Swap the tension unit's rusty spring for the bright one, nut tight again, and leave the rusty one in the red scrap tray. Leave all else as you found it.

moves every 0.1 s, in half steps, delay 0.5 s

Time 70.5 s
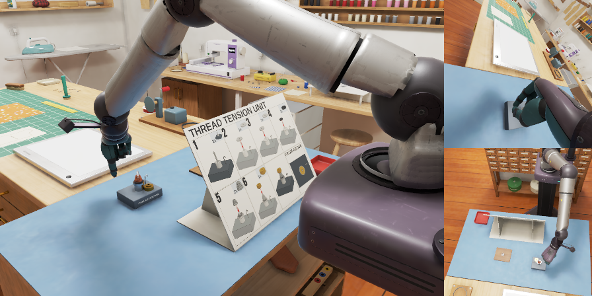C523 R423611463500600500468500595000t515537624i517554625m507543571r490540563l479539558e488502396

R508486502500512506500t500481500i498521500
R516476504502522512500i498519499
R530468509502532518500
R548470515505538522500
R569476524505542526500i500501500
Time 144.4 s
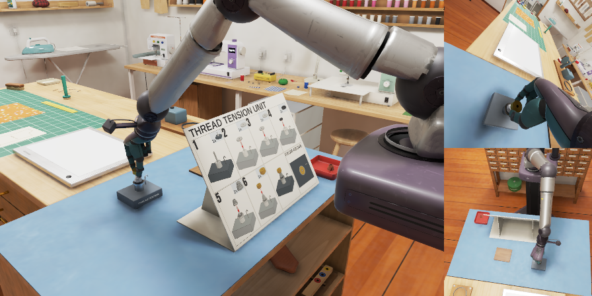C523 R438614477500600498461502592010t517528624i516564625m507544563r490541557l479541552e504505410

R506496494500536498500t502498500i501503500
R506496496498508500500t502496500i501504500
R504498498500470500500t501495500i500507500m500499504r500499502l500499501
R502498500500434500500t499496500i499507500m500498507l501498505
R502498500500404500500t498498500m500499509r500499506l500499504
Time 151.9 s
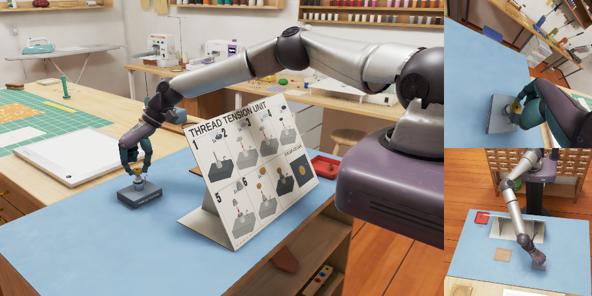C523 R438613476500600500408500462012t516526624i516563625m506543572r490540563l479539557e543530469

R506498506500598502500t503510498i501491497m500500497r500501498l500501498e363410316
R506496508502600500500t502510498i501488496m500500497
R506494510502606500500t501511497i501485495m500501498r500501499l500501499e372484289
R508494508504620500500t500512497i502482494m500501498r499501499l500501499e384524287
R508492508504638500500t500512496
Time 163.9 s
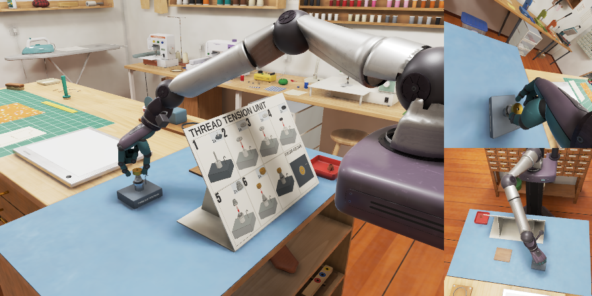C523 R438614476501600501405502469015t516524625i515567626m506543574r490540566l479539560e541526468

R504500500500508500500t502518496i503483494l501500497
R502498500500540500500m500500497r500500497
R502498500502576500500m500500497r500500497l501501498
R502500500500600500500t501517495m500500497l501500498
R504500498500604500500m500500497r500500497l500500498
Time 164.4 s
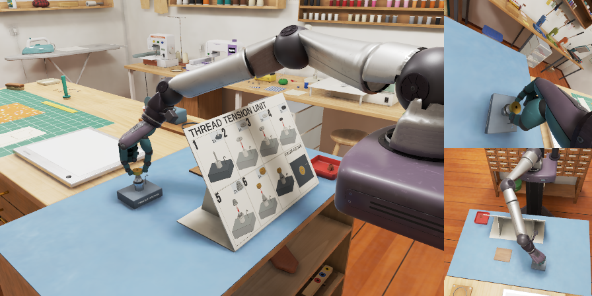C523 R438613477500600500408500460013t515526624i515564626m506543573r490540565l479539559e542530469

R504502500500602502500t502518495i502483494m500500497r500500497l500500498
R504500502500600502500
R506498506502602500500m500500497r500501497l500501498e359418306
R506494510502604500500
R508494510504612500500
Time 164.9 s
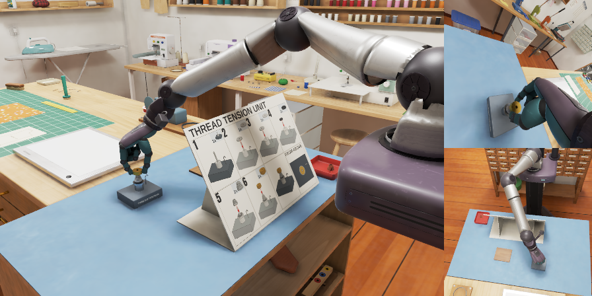C523 R438614476501600500400501502012t514527624i516563625m506543568r490540561l479539555e538514464

R508494510504626500500t501513496m500501498r499501499l500501499
R508492508504642500500
R508492506504652498500t497513496r499501499l500501499e426602358
R508492502504652498500
R508494500504644498500
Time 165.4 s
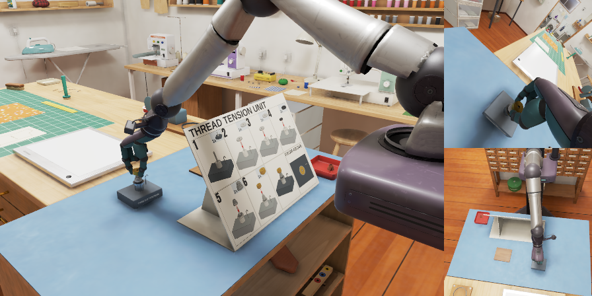C523 R438614476500600498423502564009t517530624i515564625m506543565r491541557l479540552e514499430

R508494496504632496500i502486495r500501500
R510496494502608496500t499509498i501494498
R510496494500576496500t502501500i500501500r500499500
Rt503498500i500503500r500499500
R508496494500510498500t502496500i500505500
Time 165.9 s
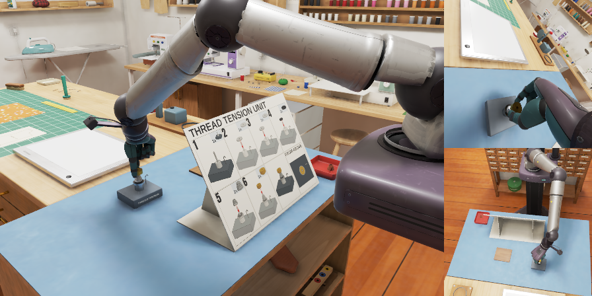C523 R438614478499600499507501600011t519527624i516560625m506544563r490542556l478542551e500515404

R506500494500474498500t499494499i500509500m500500502r500499502l500499502
R504500496500440498500t497495500i500510501m500500504r500499504l500499503
R504500498500412500500t496499500i499506500m500500506r500502505l501497504
R504498498500386500500m500500506r500500506l501499505
R504498496500366500500m500500506l500500503
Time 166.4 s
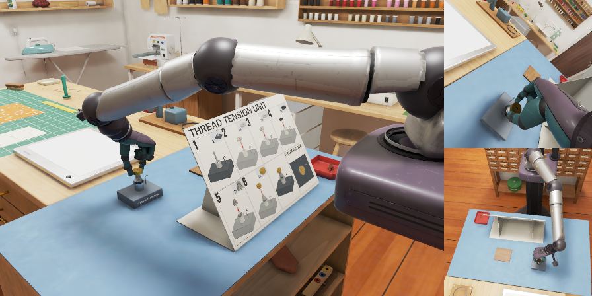C523 R438613478500600500554500584015t520524625i516564625m506544563r490541556l478542551e499530411

R504498494500352500500m500499505r500498504l500500503
R506500494500346500500t499500500r500500502
R504500494500354502500m500500502r500500502
R502498494500368502500l501500501
R498494494500380504500e626480721
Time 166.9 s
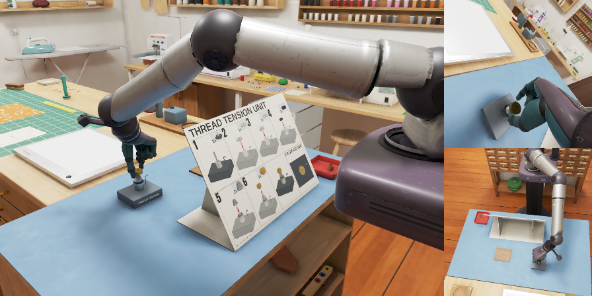C523 R438614478500600500501500600022t516521624i515573625m506544571r490541563l479539557e500514403

R496488496500388504500e642522724
R496484500498392506500e650562712
R494482504498392506500t500504500i500498500
R496482508498384506500t500505500i500497500
R498484510498374506500t500505500i500497500
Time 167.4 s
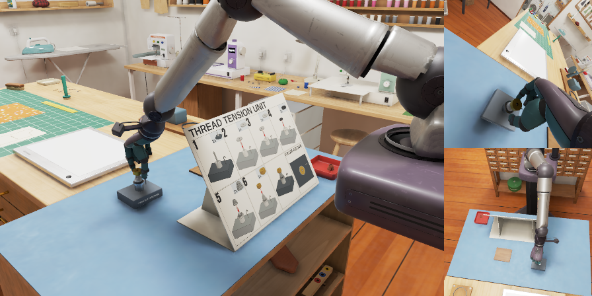C523 R439616476503600499421503561022t515521624i515573625m506544574r490540566l479539559e514499430

R504486514496392506500t500504500i500496500
R506490514496428506500t500499500
Rt499500500i500497501
Ri500497500
Ri500496500
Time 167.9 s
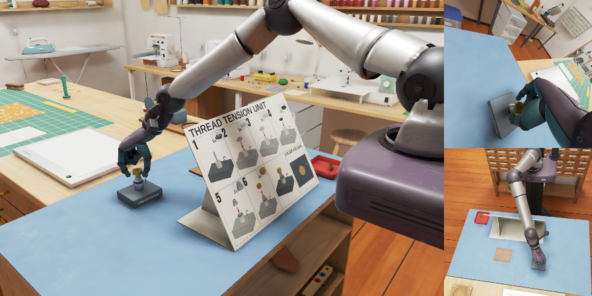C523 R438614475503600501400503491017t515525624i515571625m506544574r490540566l479539559e538516464

Ri500494500
hold
R502498500500524500500t500505499i500497499
R502500500500564500500t500510498i501493497m500500498r500500498l500500499
R502500498500598500500t501514497i502489496m500500497r500500497l500500497
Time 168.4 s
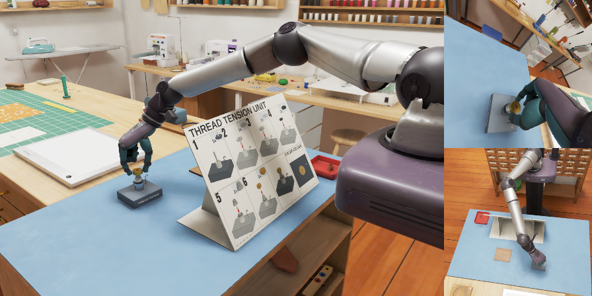C523 R438613477500600500408500460016t515524625i515566625m506544574r490540566l479539559e541528468

R504500498500612500500t501512497i501491497
R506500500500612502500t502509498i501494498m500500497r500500497
R506500502500608502500t503510498i501492498m500500497r500500497l501501498
R506498504502606502500t504511497i502489497m500500497l501501498e357418302
R504494506502606500500t503512497i502486496m500500497r500500497l501501498
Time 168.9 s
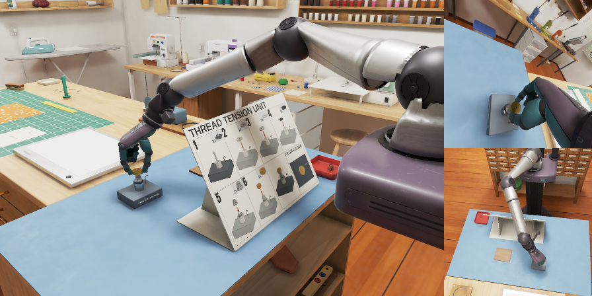C523 R438614477501600500401501483013t514526624i515563625m506544573r490540565l479539558e540521467

R506490510504614500500i502484495m500500497l500500498e370498277
R506490510504628500500t500511497i502482495m500500497r500501497l500500498e384540277
R506490508506642500500i502484495m500500497l500500498
R506488506506652498500m500500497r500501498l500501498
R508490504506652498500t497513496r500501498
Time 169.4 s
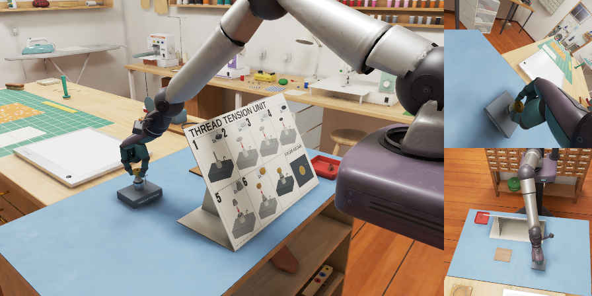C523 R438615476501600498415502552009t516530623i516565625m507544568r490540561l479540554e518499438

R508490500504644498500
R508492496504632498500m500501499
R508494494502606496500t499508498i501494498
R510494494502576496500t501501500i500501500m500500501r500500501
Rt501498500i500504500m500499501
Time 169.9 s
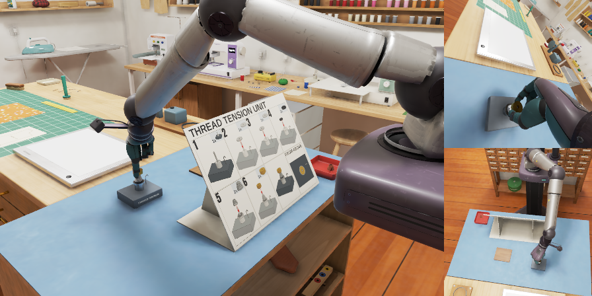C523 R438614478499600498488502599010t519528624i516562625m507544564r490541557l478541551e500511404

R508496494500512498500t501496500i500505500
R506500496498476498500t499495500i500507501m500499503r500500502l500499502
R504500498498438500500t497495500i499507501m500500506r500499504l500499503
R504500498498410500500t497498500m500499507
R504498498500386500500m500500506l501499505
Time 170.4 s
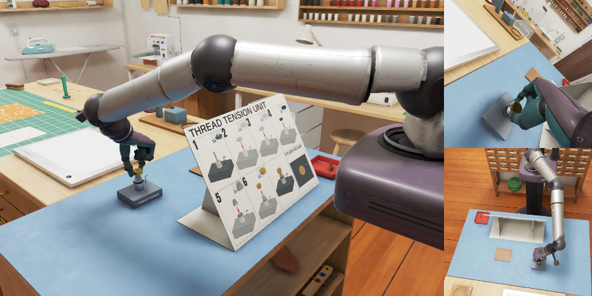C523 R438613478500600501552499585013t518526625i516564625m507544564r490541557l478541551e498531410

R504498496500366500500m499500504r500500502
R504500496500352500500m499501503l500499504
R506500496500346500500r500500502l500500502
R506500494500354502500r500500502l500500502
R502496494500368504500
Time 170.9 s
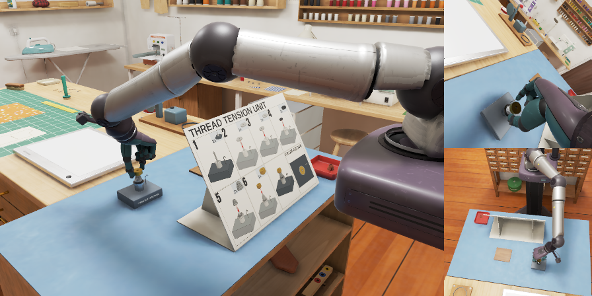C523 R438614478500600500518500598021t516521624i515572626m507543571r491540561l478540555e499519403

R498492494500380506500r499500502
R494488496500388506500e640520722
R494484500500392506500r500500502e646560708
R494482504500392506500t500504500i500496500r500500501e641598682
R496482508498384506500t500505500i500494500e626640655
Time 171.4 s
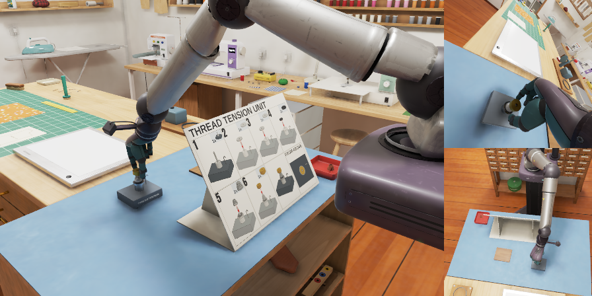C523 R439615477503600499431503573022t515521624i515573626m506544574r491540564l479539559e509500422

R498484510498374506500
R502486514496392506500t500504500i500494500
R506492514496428506500t499500500i500494500
R508494510i500494500
Ri500494500
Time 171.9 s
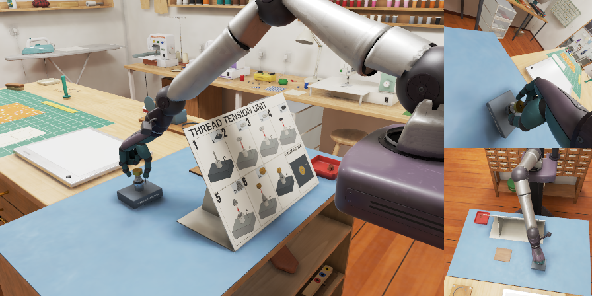C523 R438615475503600501400503507018t516524624i515570626m506544574r490540566l479539560e533510459

R506498502498494502500t499505499i500496499
Rt501511498i502490497m500500498r500500498l500500498
R504500502t502516496i503484494m500500497r500500497l501500497
Rt502518495i503481493
Rm500500497r500500497l501501497
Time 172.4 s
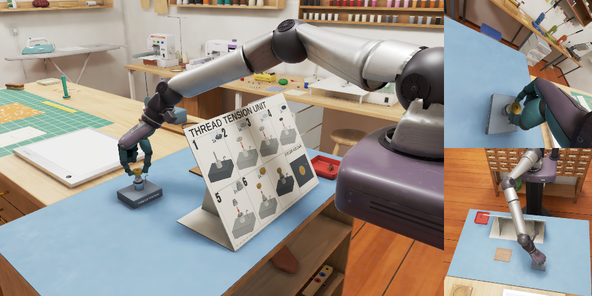C523 R438614476500600500408500461015t515524625i515564626m506544574r490540566l479539560e540527467

Rm500500497r500500497
R502498500500526500500t501511497i502487496l500500498
R500498500502566498500t501507499i501491498m500500497r500500497l500500498
R502500498502598498500i501491497m500500497l500500498
R504500498502610500500r500501497l500501498
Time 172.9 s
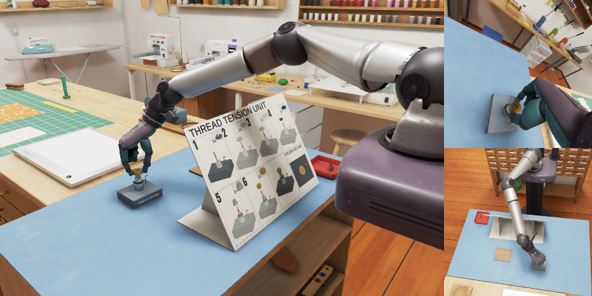C523 R438614477500600500408499460012t516527624i516563626m506544571r490540563l479539557e541528468

R506502500500608502500t501510498m500500497l500501498
R506500502500606502500t502512497i502489497m500500497
R508498508502606502500t501511497i502487496r500501499e361420304
R506494510502608500500t501511497i502485495m500501498l500501499e360458284
R508492510504614500500t501512497i502482494r500501499e370500275
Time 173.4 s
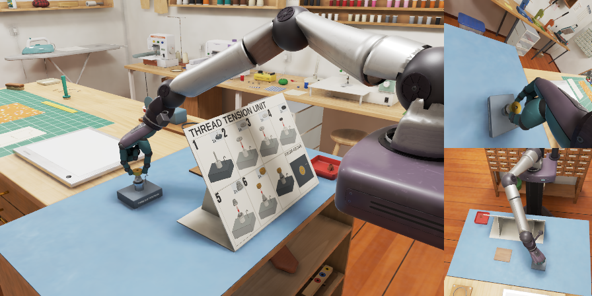C523 R438614476501600500400501498013t515525625i515563625m506544566r490540559l479540553e537514463

R508492510504626500500r499501499
R508490508504640500500
R508490506506650498500t497512496r500501499
R508490502506652498500t495513496
R508492498504642498500
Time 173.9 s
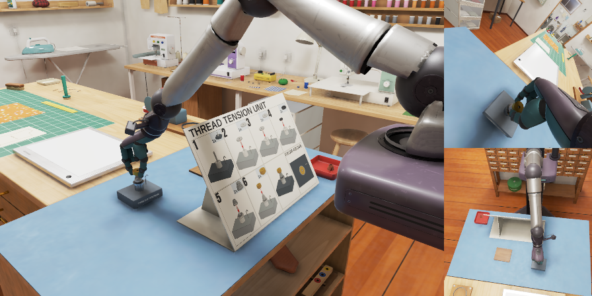C523 R438615476500600498423502563009t518530624i515563625m506545563r490542557l478542551e513499429

R508494496504632498500
R510494492502610498500t498508498i501492498
R510496492500580496500t502500500i500501500
Rt502498500i500502500
R508498492498514498500t502496500i500504500
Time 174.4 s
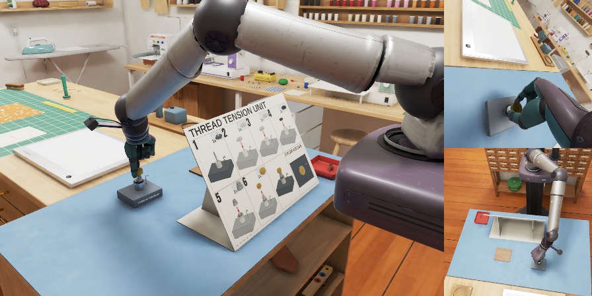C523 R438614478499600499506501600010t520527624i515561625m506545562r490543556l478542551e499516402

R506500494498478498500t499492500i500508500m500500502r500499502l500499501
R504500496500442500500t497494500i500509500m500498506r500497503l500500503
R504498498500414500500t496498500m500499505r500498506l500499503
R504498498500388500500t496501500i499503500m500500506r500499504l501498506
R506498498500368500500i499500500m500500506
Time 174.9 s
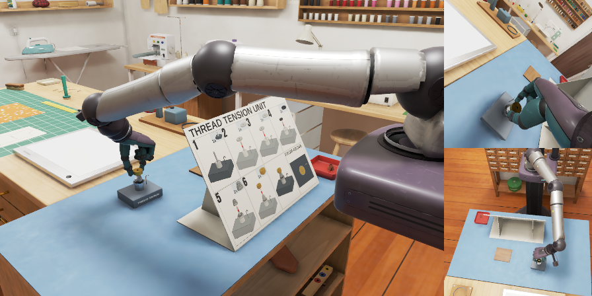C523 R438614478500600501554500584015t520525624i515565626m506545563r490543556l478542551e498532410

R506498498500354500500i500499500r500500502l500500503
R506500496500348500500t499500500m500500502r500500502l500500502
R504500494500356502500m500500502
R502498492500368504500r500500502
R498492494500380506500r500500502
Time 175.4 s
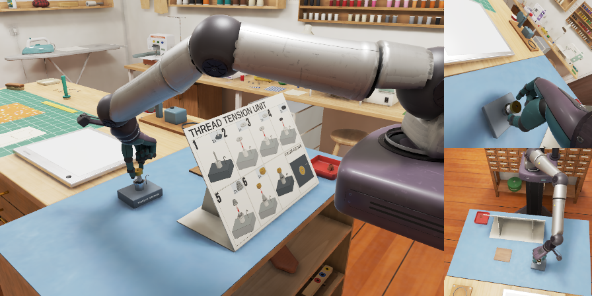C523 R438614478500600499503501600022t516521624i515574626m506544570r490540561l479539557e499516401

R496488496500386506500r500500502e638508722
R494484500500390506500
R494482502500390506500t500503500i500497500
R494482506500380506500t500505500i500494500e632636667
R498482512498370506500t500505500e597664621
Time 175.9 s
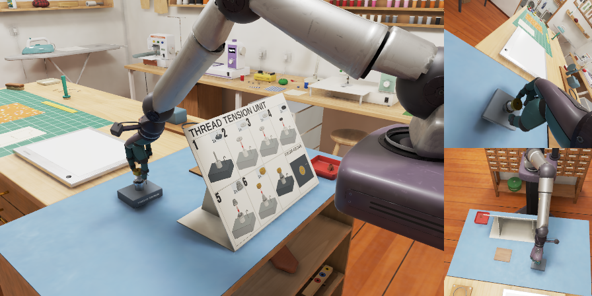C523 R439616476503600499423503563022t515521624i515573626m506543574r490540564l478539559e513499429

R502486514498386508500t500505500i500494500
R506490514496424508500t500499500i500494500
Rt499500500i500494500
Ri500494500
Ri500493500
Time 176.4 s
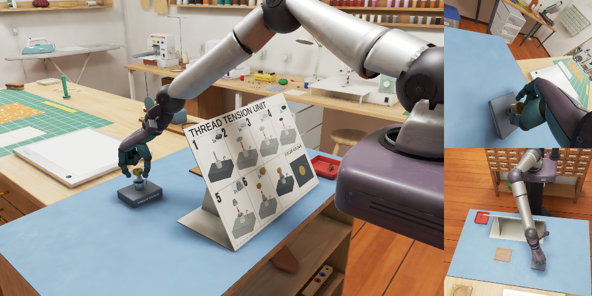C523 R438615475503600501400503492016t515525624i515568626m506543574r490540565l478539559e536515463

R504500502t499506498i500495498
Rt500512497i501490496m500500498r500500498l501500499
Rt501518496i503485494m500500497r500500497l501500497
R502498502500526498500t501519495i503482493
R500498500500566498500m500500497r500500497
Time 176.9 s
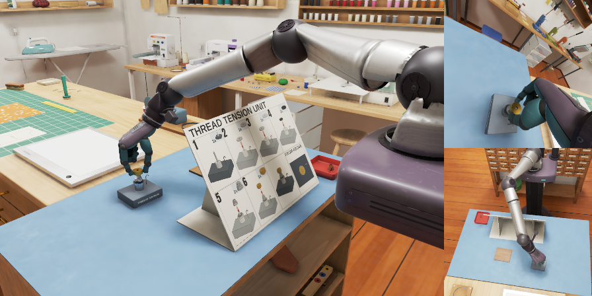C523 R438614476499600500408499460014t516523625i515562627m506544574r490540565l478539559e540527467

R502500500502600498500m500500497r500500497l500500498
R504500500502612500500i503483494m500500497l500500498
R506500502502610502500m500500497r500500497l500501498
R508500506500608502500
R508498506500608502500m500500497r500501497l500501498e361428302
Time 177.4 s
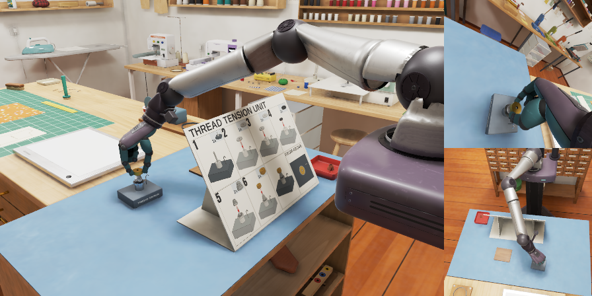C523 R438614476501600500405500470012t516526624i515561625m506544571r490540562l479539556e540524467

R508496510502608500500t503514496m500500497l500501498e364466284
R508496510502614500500e372510275
R510494510504624498500t503512497m500500497r499501499l500501498e386550277
R510494506504636498500
R510494504504646498500
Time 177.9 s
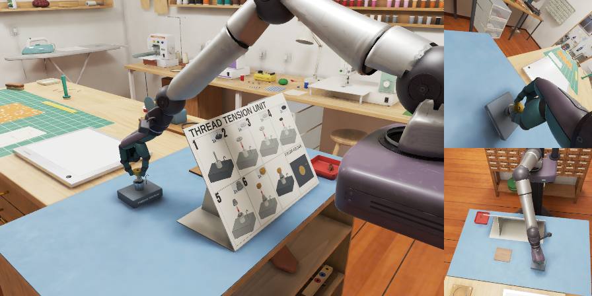C523 R438615476501600499409501540008t515529623i516561625m506544567r491540559l479541553e522500444

R510494500504650498500t496513497m500501499r500501499
R510494496504642498500
R510496494504632496500t495515496r500501499
R510498492502610496500t499509498i501492498
R510498490500580496500t502501500i500501500m500499500r500499500
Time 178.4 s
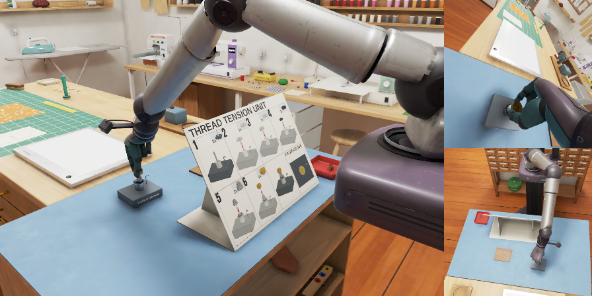C523 R438614478499600498467502594009t521528624i516561625m506544563r490542557l478542551e502507406

Rt503498500i500503500
R510498492498514498500t502496500i500504500
R506500494498478498500t499492499i499509499m500499503r500499502l500499501
R504500498500442500500t497495500i499509499m500499506r500499506l500499503
R504500498500414500500t496498500i499509499m500498507l501498506
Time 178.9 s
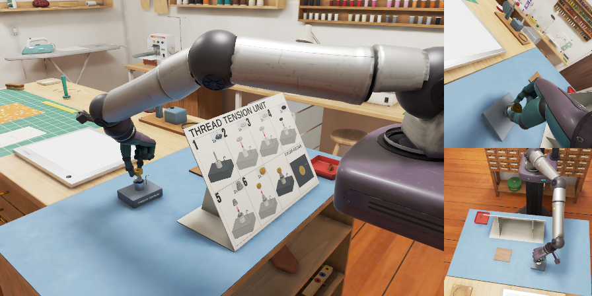C523 R438614478499600501547500588011t519527625i517561626m506545562r490542556l478542551e498530407

R504498498500388500500i499503500m500500506
R506498498500368500500t498501500i500499501m500501506r500500502l500499502
R506500496500356500500r500500502l500500502
R506502496500352500500t499500500r500500502
R504500494500358502500i500499500r500500502
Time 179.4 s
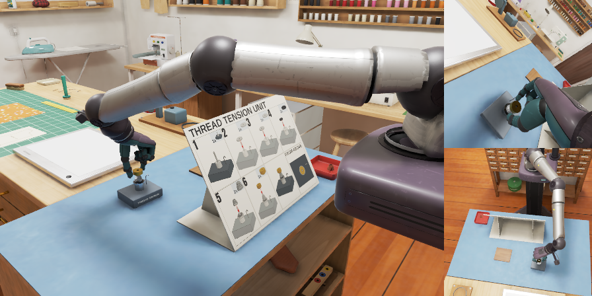C523 R438614477500600500534500594022t518520624i516573625m507543568r490540561l478540554e498525403

R502496494500370504500m500500501r500500502l500500502
R498492494500382504500r500500502
R496488496500388506500e636502722
R494486498500390506500e644546714
R494484502500390506500t500501500i500498500e645584694
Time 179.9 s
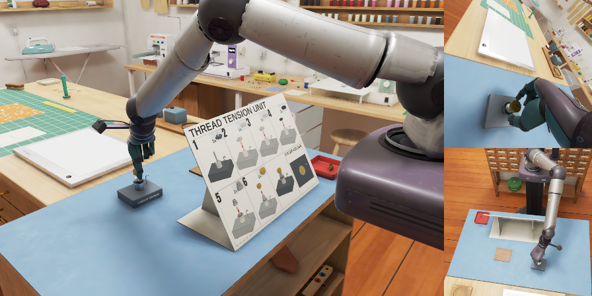C523 R439615477502600499448502585022t516521624i516572626m507544573r490540564l478540558e504504411

R494482506500382506500t500505500i500494500e632626667
R496482510498370506500e599658625
R502484514496384508500t500505500i500494500
R506490514496420508500t500505500i500493500
R508494510t499500500i500494500
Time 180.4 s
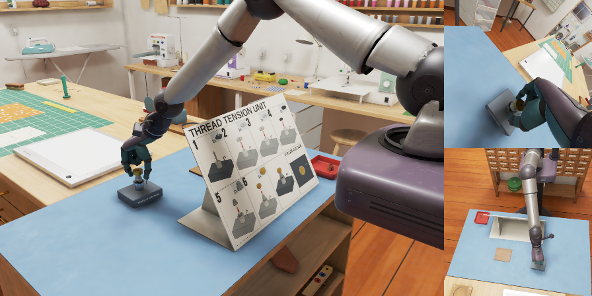C523 R439616475503600500404503526021t515521625i515572626m507543574r490540566l478540559e527504451

Ri500493500
Rt498505499i500495499
Rt499513497i501489496m500500498r500500498l501500499
Rt501520495i503484494m500500497r500500497l501500497
R502498502500522500500t501520494i503482493
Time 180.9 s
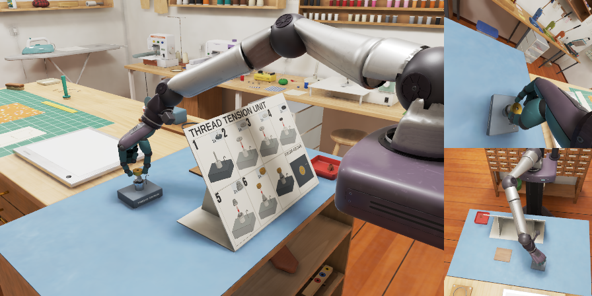C523 R438614476500600500407500462013t517525625i515563626m507543574r490540566l478540559e539525467

R500498502500562498500i503482493m500500497r500500497
R500498500500598498500t500518495m500500497r500500497l501500498
R502500500500614500500m500500497l501501498
R504500502502614502500i503483494m500500497r500500497l500501498
R508498504502612502500
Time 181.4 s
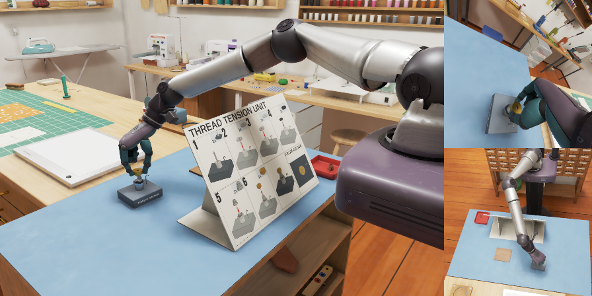C523 R438614476500600500408500462011t517527625i516562626m507544572r490540563l479540557e540526467

R508498508502610500500m500500497r500501497l500500498e361426298
R508496510502610500500e362470282
R508494510504616500500t503515496m500500497l500501498e372514271
R510494510504622500500t503514496m500500497r499501498l500501498e388552275
R510492506504612500500
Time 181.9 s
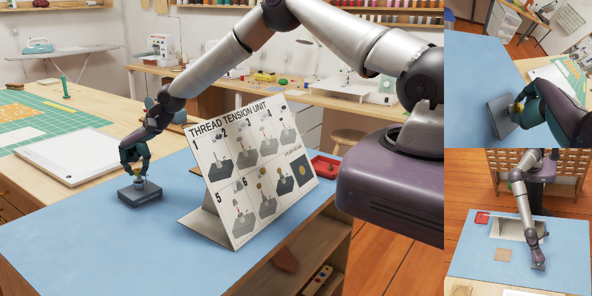C523 R438615476501600499404501527009t515529624i516561625m507544568r490540559l479541554e527504451

R508492504504586500500
R508492500504560498500t497514496m500501499r500502499
R510494500504544498500
R510494500502536498500
R510496500502534498500
